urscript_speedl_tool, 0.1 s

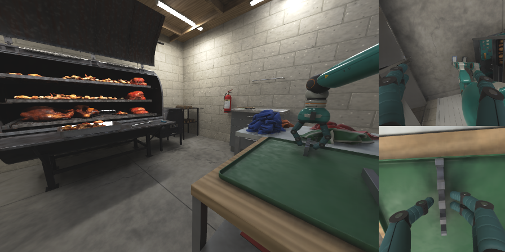R 485 174 492, 0 100 0, 70 -1 -71, 31, tips 0 -24 146, 12 23 146, -12 23 146. L -414 -94 -74, 0 100 0, 90 0 44, 126, tips 0 75 145, 12 -74 147, -12 -74 147. Base. Head -26 12. Camera 209, 0 20 98, 100 0 0

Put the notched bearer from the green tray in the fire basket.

speedl(in_tool([0.000, 0.000, 0.000, 0.00, 0.00, 0.00]), a=5) # right
rq_move(211) # right
set_thumb([0.000, 0.000, 0.000]) # right
set_index([0.000, 0.000, 0.000]) # right
set_middle([0.000, 0.000, 0.000]) # right
speedl(in_tool([0.000, 0.000, 0.000, 0.00, 0.00, 0.00]), a=5) # left
rq_move(0) # left
set_thumb([0.000, 0.000, 0.000]) # left
set_index([0.000, 0.000, 0.000]) # left
set_middle([0.000, 0.000, 0.000]) # left
set_base([0.000, 0.000, 0.00])
set_head([0.00, 0.00])
